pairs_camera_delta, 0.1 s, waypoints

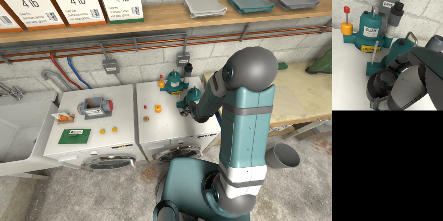R 122 1 851, -36 36 86, 37 -79 49, 54, tips 15 12 124, 21 81 125, 4 83 125. Base. Head 15 58. Camera 879, 0 -53 -85

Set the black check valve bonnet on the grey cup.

position x=+70 y=-52 z=-26 rotation rx=+0.0 ry=+2.2 rz=+3.2 grip=-15 thumb thumb_x=+0 thumb_y=+16 thumb_z=-2 index index_x=-1 index_y=-9 index_z=-1 middle middle_x=+0 middle_y=-8 middle_z=-2 | base forward=+0 left=+0 turn_left=+0.0 | head pan=-0.1 tilt=-0.1
